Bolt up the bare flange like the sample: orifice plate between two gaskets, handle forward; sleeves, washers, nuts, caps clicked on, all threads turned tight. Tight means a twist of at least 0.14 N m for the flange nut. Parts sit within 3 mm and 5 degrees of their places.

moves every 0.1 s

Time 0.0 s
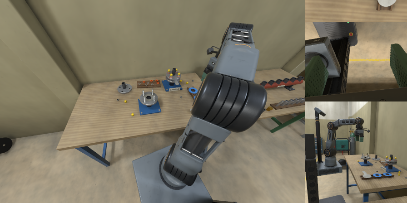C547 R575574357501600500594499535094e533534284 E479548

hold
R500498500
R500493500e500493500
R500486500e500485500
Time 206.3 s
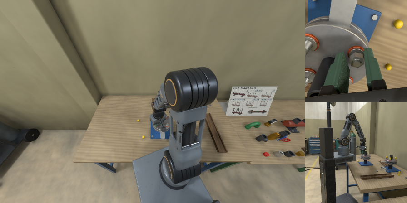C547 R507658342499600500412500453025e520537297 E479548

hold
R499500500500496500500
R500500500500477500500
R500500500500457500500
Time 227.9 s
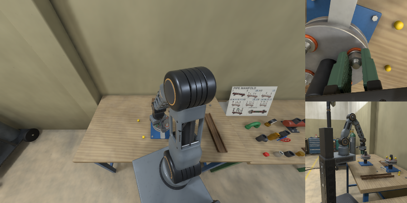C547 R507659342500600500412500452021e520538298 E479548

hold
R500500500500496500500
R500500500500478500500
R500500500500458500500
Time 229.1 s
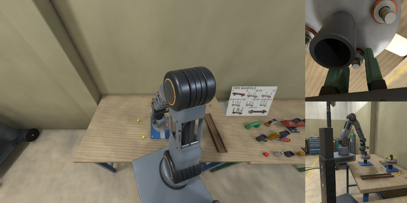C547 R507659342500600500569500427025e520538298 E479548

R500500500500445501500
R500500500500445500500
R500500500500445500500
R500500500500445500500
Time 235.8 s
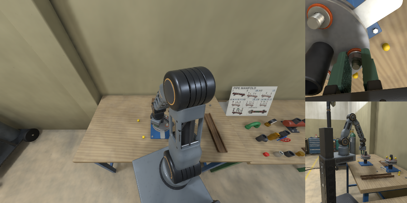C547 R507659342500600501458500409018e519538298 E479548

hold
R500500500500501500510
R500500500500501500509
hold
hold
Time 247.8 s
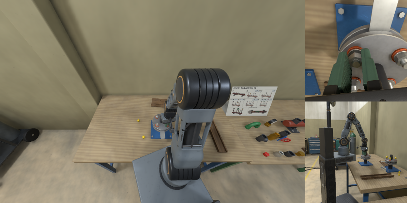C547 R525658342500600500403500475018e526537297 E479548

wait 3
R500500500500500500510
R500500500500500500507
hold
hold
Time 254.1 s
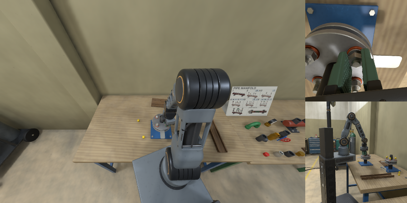C547 R525658342500600501512501401018e526537296 E479548

R500500500500555500500
R500500500499555500500
R500500500499555500500
R500500500500555500500
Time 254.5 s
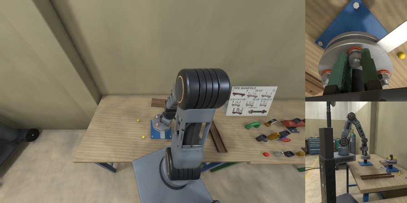C547 R525658342500600500437500423018e526537297 E479548

R500501500500555500500
R500501500500554500500
R500501500500537500500
R500500500500516500500
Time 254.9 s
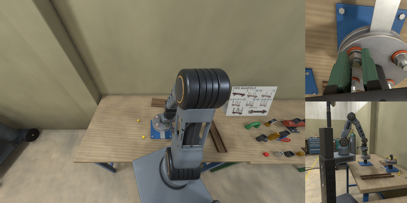C547 R525658342500600500403500475018e526537297 E479548

hold
hold
R500500500500500500510
R500500500500500500507
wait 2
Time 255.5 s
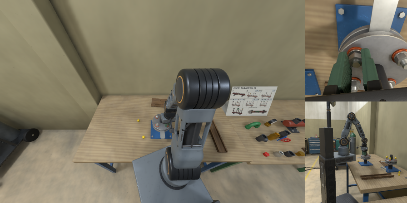C547 R525658342500600500403500476018e526537296 E479548

hold
hold
R500500500500498500500
R500500500500482500500
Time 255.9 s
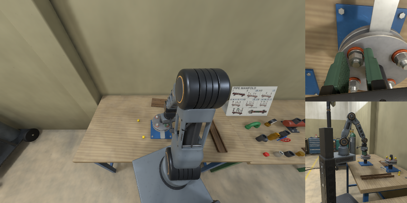C547 R525658342500600500404500472025e526537296 E479548

R500500500500461500500
R500500500500448500500
R500500500500445500500
R500500500500445500500
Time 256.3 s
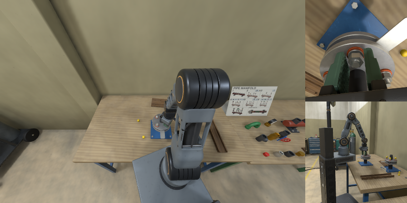C547 R525658342500600500448500415025e526537297 E479548

R500500500500445500500
R501500500500445500500
R501500500500445500500
R500500500500445500500
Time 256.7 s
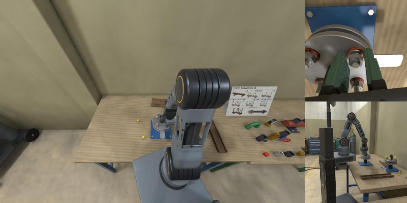C547 R525658342500600500526500403025e526537297 E479548

R500500500500445500500
R500500500500445500500
R500500500500445501500
R500500501500445501500
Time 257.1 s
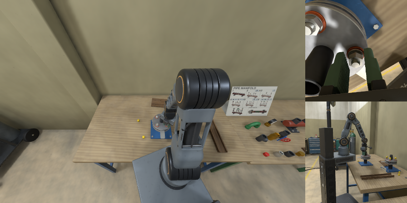C547 R525658342500600500587501451025e526537297 E479548

R500500501500445500500
R500500500500445500500
R500500499500445500500
R500500500500445500500
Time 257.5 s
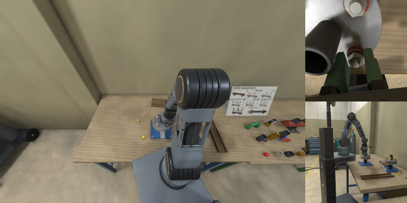C547 R525658342500600500596500529025e526537297 E479548

R500500500501444500500
R500500500501445500500
R500500500500445500500
R500500500500445500500
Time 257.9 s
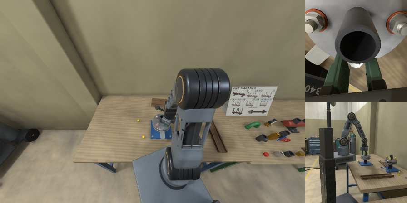C547 R525658342500600500545500589025e526537297 E479548

R500500500500445500500
R500500500500445500500
R500500500500445500500
R500500500500445500500
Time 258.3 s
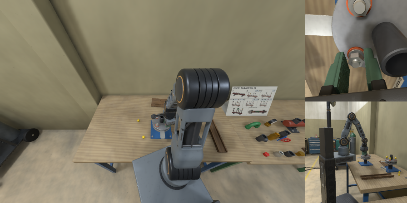C547 R525658342500600500476500597025e526537297 E479548

R500500500501446500500
R500500500501463500500
R500500500500484500500
hold
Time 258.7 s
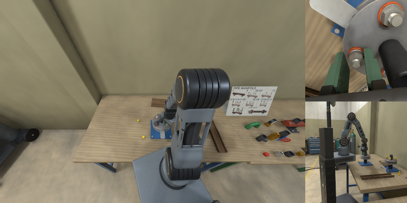C547 R525658342500600500430500571025e526537297 E479548

hold
R500500500500501500475
hold
hold
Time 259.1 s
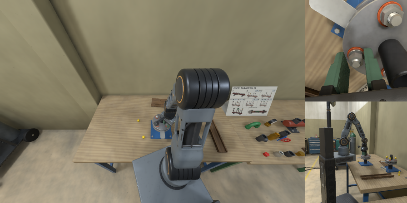C547 R525658342500600500430500572025e526537297 E479548

hold
hold
hold
R500500500500501500500
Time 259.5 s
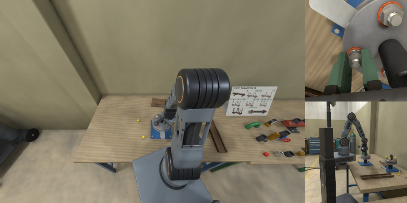C547 R525658342500600500430500572018e526537297 E479548

R500500500500518500500
R500500500500539500500
R500500500500552500500
R500500500500555500500
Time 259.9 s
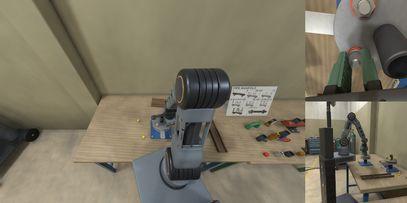C547 R525658342500600500480500598018e526537297 E479548

R500500500500555500500
R500500500500555500500
R500500500500555500500
R500500500500555500500
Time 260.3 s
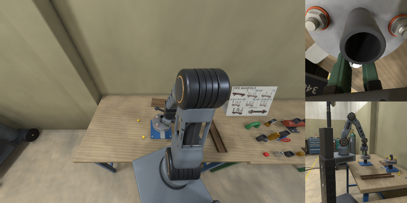C547 R525658342500600501548499588018e526537297 E479548

R500500500500555500500
R500500500500555500500
R500500500500555500500
R500500500500555500500
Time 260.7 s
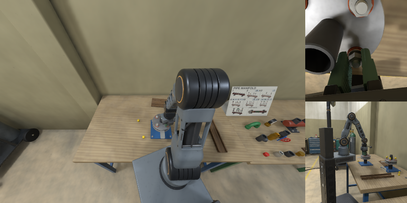C547 R525658342500600501599500516018e526537297 E479548

R500500500500555500500
R500500500500556500500
R500500500500555501500
R500500500500555501500
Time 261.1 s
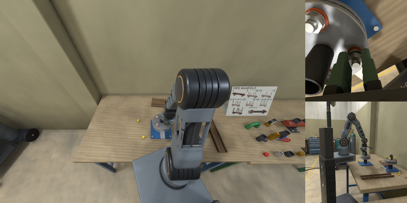C547 R525659342500600501580500440018e526537297 E479548

R501500500500555500500
R501500500500555500500
R501500500500555500500
R501500500499555500500
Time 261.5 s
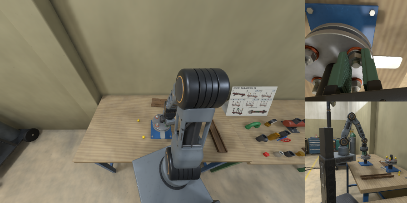C547 R525659342500600501522501402018e526537297 E479548

R501500500499555500500
R501500500500555500500
R501500500500555500500
R501500500500555500500
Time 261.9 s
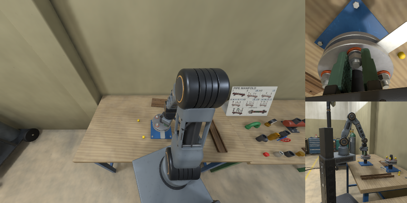C547 R525659342500600500437500423018e526537297 E479548

R501500500500556500500
R500500500499554500500
R500500500499537500500
hold
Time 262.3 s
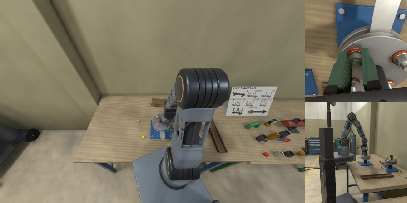C547 R525659342500600500403500475018e526537297 E479548

R501500500500503500500
hold
R501500500500500500510
R501500500500500500507
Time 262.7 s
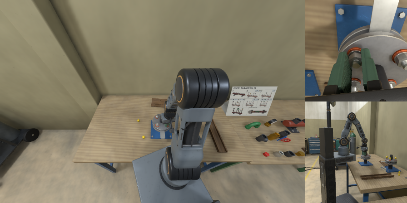C547 R525659342500600500403500476018e526537297 E479548

hold
hold
R500500500500498500500
R499500500500482500500
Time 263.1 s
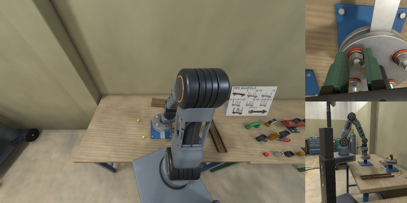C547 R525659342500600500404500472025e526537297 E479548

R500500500500460500500
R500500500500448500500
R500500500500446500500
R500500500501445500500
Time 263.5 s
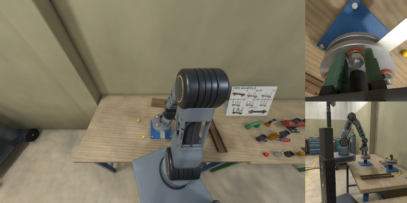C547 R525659342500600500448500415025e526537297 E479548

R500500500501445500500
R500500500500445500500
R500500500500445500500
R500500500500445500500
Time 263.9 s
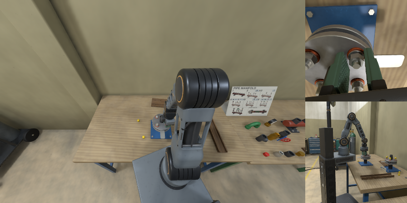C547 R525659342500600500515500401025e526537297 E479548

R500500500500445500500
R500500500500445500500
R500500500500445500500
R500500500500445500500
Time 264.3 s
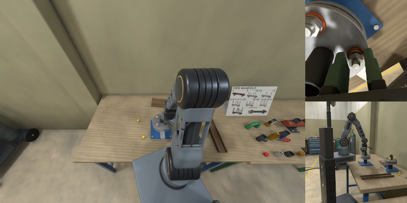C547 R525659342500600500587500451025e526537297 E479548

R500500500500445500500
R500500500500445500500
R500500500500445500500
R500500500500445500500
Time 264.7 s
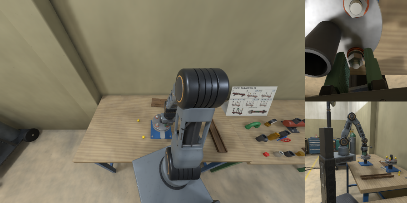C547 R525659342500600500596500529025e526537297 E479548

R500500500500445500500
R500500500500445500500
R500499500500445500500
R500499500500445500500
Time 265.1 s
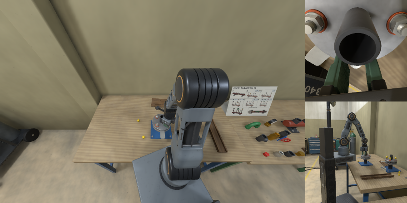C547 R525659342500600500545500589025e526537297 E479548

R500500500500445500500
R500500500500445500500
R500500500500445500500
R500500500500445501500
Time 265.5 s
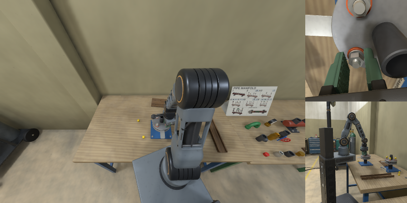C547 R525659342500600500477500597025e526537297 E479548

R500500500500446501500
R500500500500463500500
R500500500501484500500
hold
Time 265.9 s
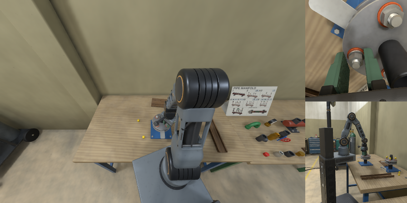C547 R525659342500600500430500572025e526537297 E479548

R501500500500500500500
hold
R500500500500500500475
hold
hold
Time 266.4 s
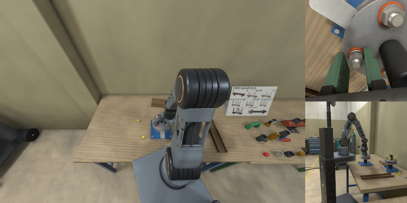C547 R525659342500600500430500571025e526537297 E479548

hold
hold
hold
R500500500500502500500
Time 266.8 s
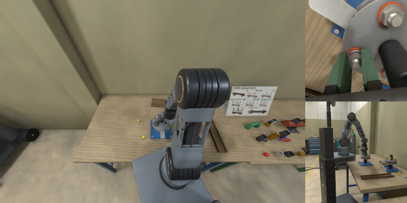C547 R525659342500600500430499571018e526537297 E479548

R500500500500518500500
R500500500500539500500
R500500500499552500500
R500500500499555500500
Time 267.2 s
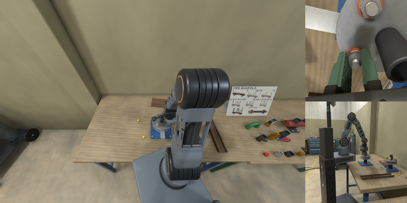C547 R525659342500600500471499596018e526537297 E479548

R500500500500555500500
R500500500500555500500
R500500500499555500500
R500500500499555500500
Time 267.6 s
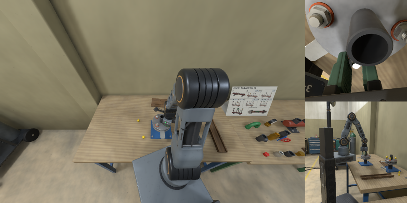C547 R525659342500600501548500587018e526537297 E479548

R500500500499555500500
R500500500500556500500
R500500500500556500500
R500500500500555500500
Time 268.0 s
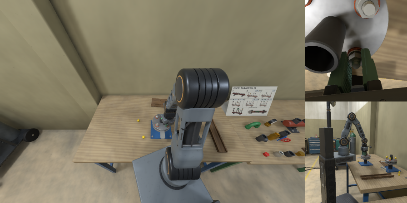C547 R525659342500600501597500525018e526537297 E479548

R500500500500555500500
R500500500499555500500
R500500500499555500500
R500500500500555500500
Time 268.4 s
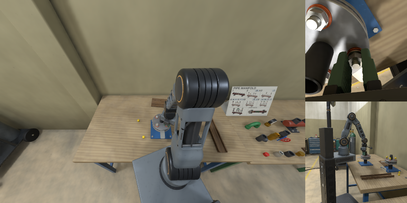C547 R525659342500600500585500448018e526537297 E479548

R501500500500555500500
R501500500500555500500
R501500500500555500500
R501500500500556500500
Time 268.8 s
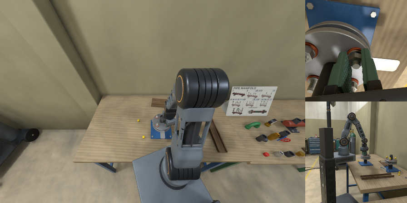C547 R525659342500600500521500402018e526537297 E479548

R501500500500555500500
R501500500500555500500
R501500500499555500500
R501500500499555500500
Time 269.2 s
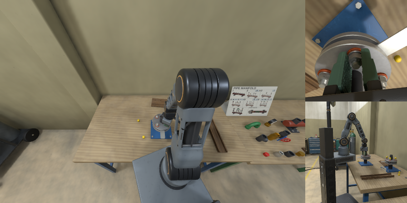C547 R525659342500600501453500412018e526537297 E479548

R500500500500555500500
R500500500500554500500
R500500500500537500500
R501500500500516500500
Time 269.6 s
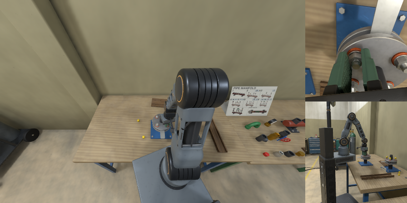C547 R525659342500600501404500473018e526537297 E479548

hold
hold
R501500500500499500510
R500500500500499500507
hold
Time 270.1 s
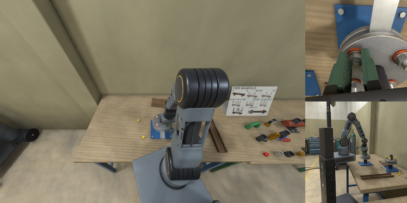C547 R525659342500600501403500476018e526537297 E479548

hold
R500500500500499500500
R500500500500482500500
R501500500500460500500
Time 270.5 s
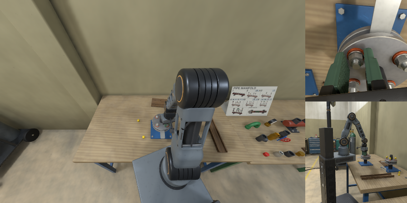C547 R525659342500600501406500467025e526537297 E479548

R500500500500448500500
R500500500500446500500
R500500500500445500500
R500500500500445500500
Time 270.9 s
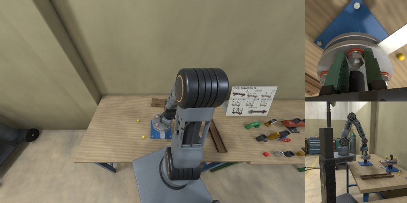C547 R525659342500600500456500410025e526537298 E479548

R500500500500445500500
R500500500500445500500
R500500500500445500500
R500500500500445500500
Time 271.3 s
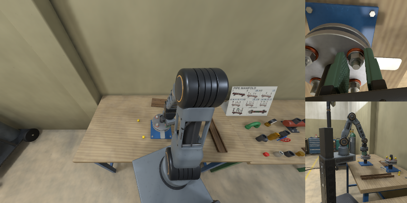C547 R525659342500600500534500406025e526537298 E479548

R500500500500445500500
R500500500500445501500
R500500500500445501500
R500500500501445500500
